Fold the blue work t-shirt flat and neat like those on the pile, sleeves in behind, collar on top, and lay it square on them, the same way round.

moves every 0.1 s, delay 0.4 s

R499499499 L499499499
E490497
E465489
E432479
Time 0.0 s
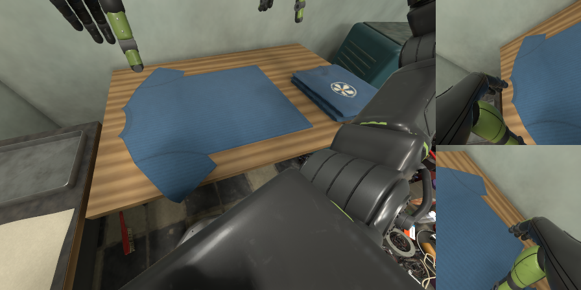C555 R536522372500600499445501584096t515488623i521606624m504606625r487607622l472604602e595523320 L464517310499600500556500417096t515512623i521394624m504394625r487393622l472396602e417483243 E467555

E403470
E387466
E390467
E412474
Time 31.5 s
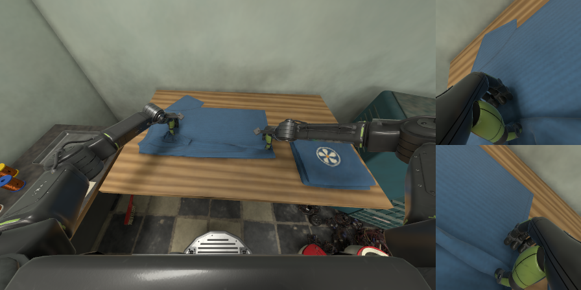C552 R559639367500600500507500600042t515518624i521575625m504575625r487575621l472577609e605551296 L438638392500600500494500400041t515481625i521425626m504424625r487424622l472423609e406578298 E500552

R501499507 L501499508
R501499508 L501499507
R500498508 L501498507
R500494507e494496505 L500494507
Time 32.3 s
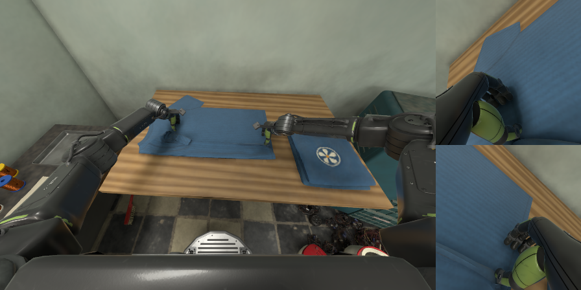C552 R559639374500600500507500600042t515518624i521575625m504575625r487575621l472577609e601551299 L439637400500600500494500400042t515482625i521425626m504424625r487424622l472423609e414577303 E500552

R501468504 L500467504
R500469503 L500469503
R500472502e500486499 L500473502
R500480501e499487499 L500480501
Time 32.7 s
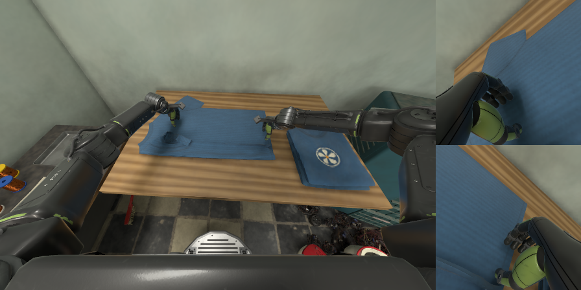C552 R560632377501600500507500600042t515518624i521575625m504575625r487575621l472577609e601548299 L439630403500600500494500400042t515482625i521425626m504424625r487424622l472423609e416574305 E500552

R500486500 L500485500
hold
hold
R500499499
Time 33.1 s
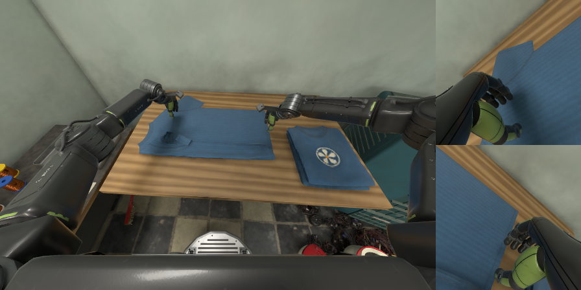C552 R560619379500600500507500600042t515518624i521575625m504575625r487575621l472577609e602541298 L439618405500600500494500400042t515482625i521425626m504424625r487424622l472423609e415568307 E500552

hold
hold
hold
L499498498
R499499498 L499498497
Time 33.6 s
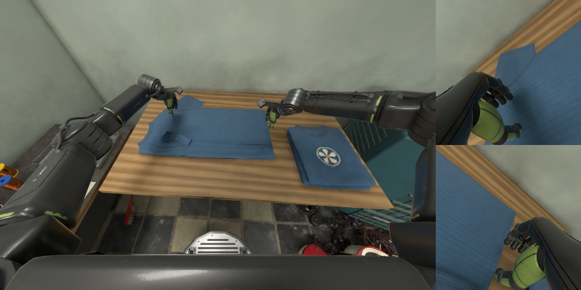C552 R560617379500600500507500600042t515518624i521575625m504575625r487575621l472577609e602539298 L439615405500600500493500400042t515482625i521425626m504424625r487424622l472423609e415566307 E500552

hold
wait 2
L499499495t500494500i500507500m500506500r500506500l500507500
L498499490500501500500t500488500i500513500m500512500r500512500l500513500
L497500487500503500500t500488500i500513500m500512500r500512500l501513500
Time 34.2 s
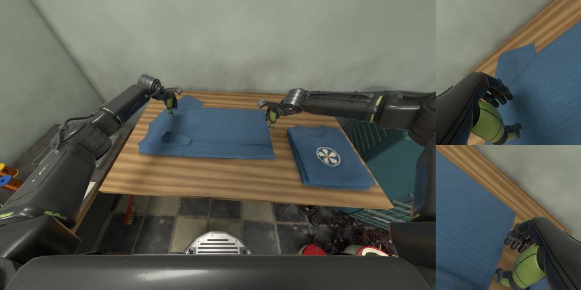C552 R560617379500600500507500600042t515518624i521575625m504575625r487575621l472577609e602539298 L439615405500600500494500400042t515482625i521425626m504424625r487424622l472423609e414566307 E500552

L496501485500503500500t500488500i500507500m500512500r500511500l501508500
L496502483500503499500t500496500i500506500m500506500l501505500
L496502481500504499500t500496500m500504500l500503500
L496503480500504500500t500496499i500505499m500502499
